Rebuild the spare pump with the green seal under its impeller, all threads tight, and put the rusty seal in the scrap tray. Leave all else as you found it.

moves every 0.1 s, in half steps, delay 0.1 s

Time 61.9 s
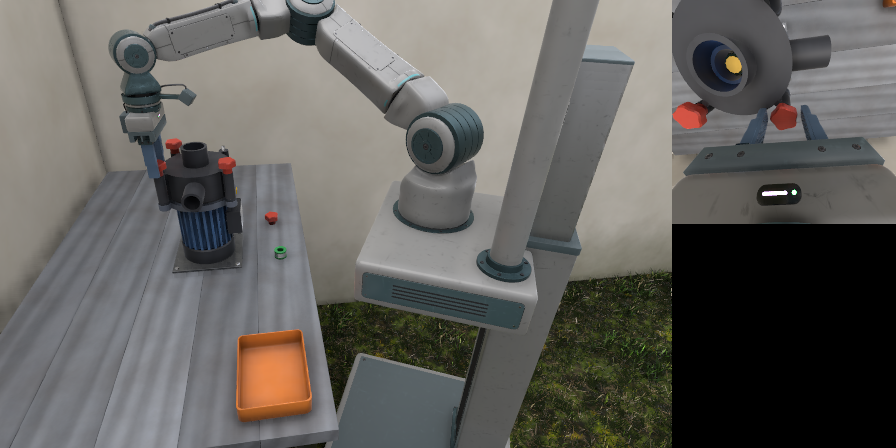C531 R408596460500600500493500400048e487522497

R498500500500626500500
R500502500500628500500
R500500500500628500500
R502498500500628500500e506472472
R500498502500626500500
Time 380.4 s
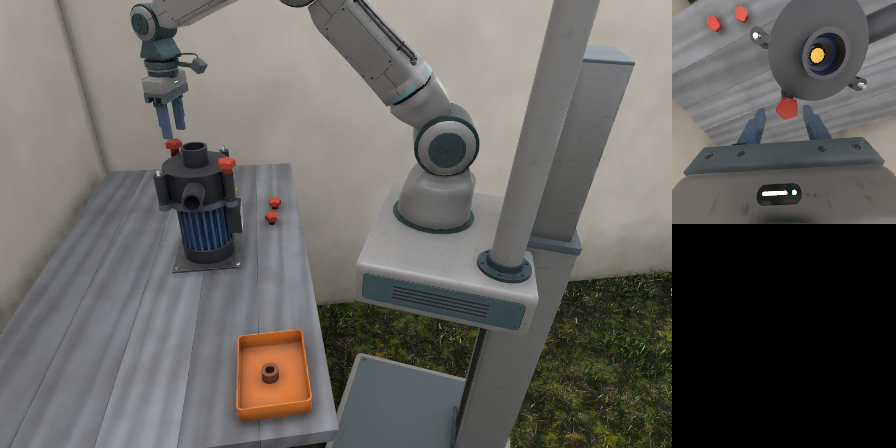C531 R411586495500600500496500400054e489501461

R594494577500406500500
R599510582500396500500
R598524580500394500500
R596540577500394498500
R591556574500394498500
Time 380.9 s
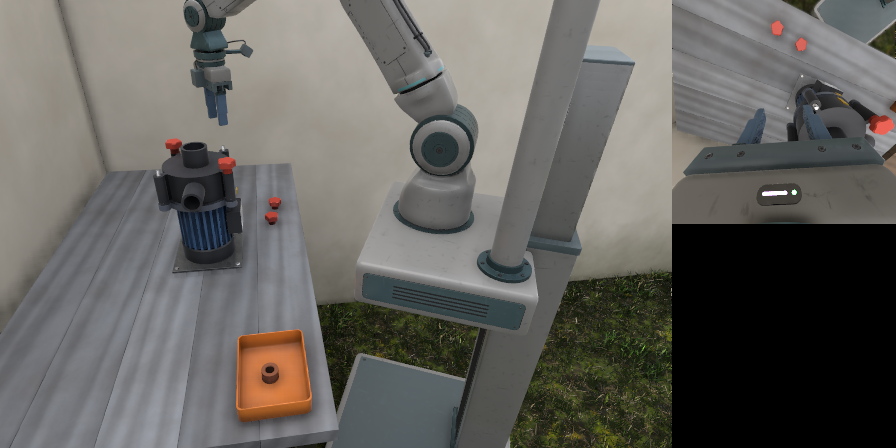C531 R434587514499600501571501430054e504493472

R581576568498394500500
R571594558498394500500
R558606546500396500500
R545616537500396500500e501538576
R533620527500396500500e496548581
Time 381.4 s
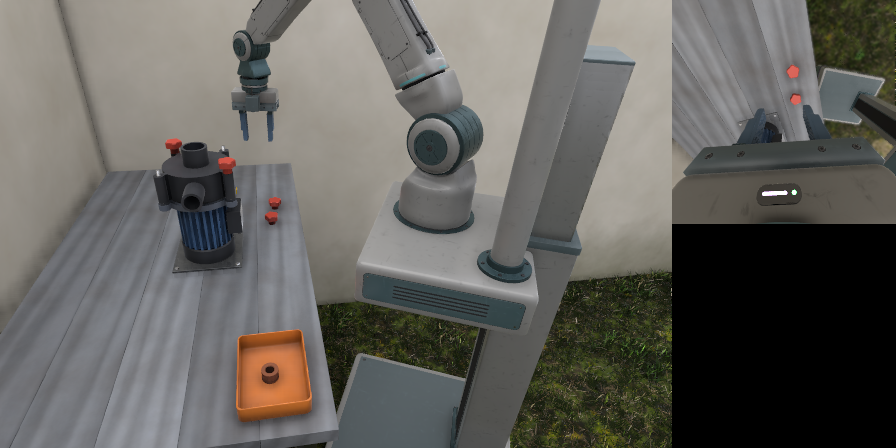C531 R452609529500600500599500514054e507498489

R525624521500398500500
R515616513500406502500
R510602506500418502500
R505582503500432502500
R502564502500448500500
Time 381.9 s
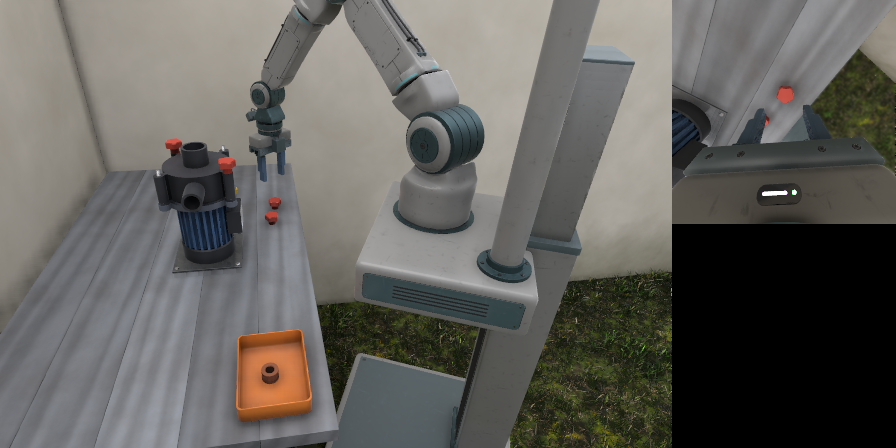C531 R458638533500600500558500581054e504512505

R500542500500466500500
hold
hold
R500498500
R500500500500500500500
